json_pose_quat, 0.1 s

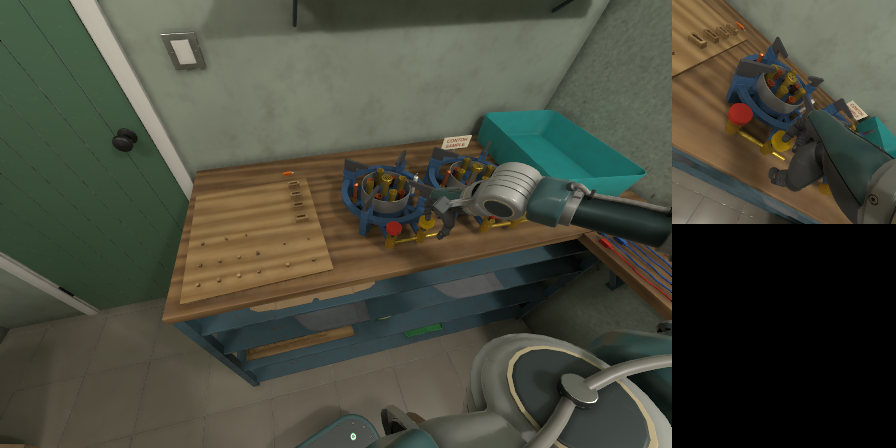R 371 -447 119, 1 0 -100, 97 -25 1, 29, tips 15 16 124, 15 76 125, 6 43 74, -10 41 65, -21 39 59. Base. Head -28 48. Camera 119 -42 583, 59 -31 -74, -47 -88 0
{"arm": {"position": [0.371, -0.447, 0.119], "rotation": [0.003, 0.790, 0.613, 0.003], "gripper": 0.029, "thumb": [0.015, 0.016, 0.124], "index": [0.015, 0.076, 0.125], "middle": [0.006, 0.043, 0.074], "ring": [-0.010, 0.041, 0.065], "little": [-0.021, 0.039, 0.059]}, "base": [0.000, 0.000, 0.000], "head": [-0.488, 0.838]}

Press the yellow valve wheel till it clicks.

{"arm": {"position": [0.369, -0.446, 0.108], "rotation": [0.000, 0.791, 0.612, 0.001], "index": [0.015, 0.077, 0.125], "middle": [0.006, 0.044, 0.073], "ring": [-0.010, 0.040, 0.066]}}
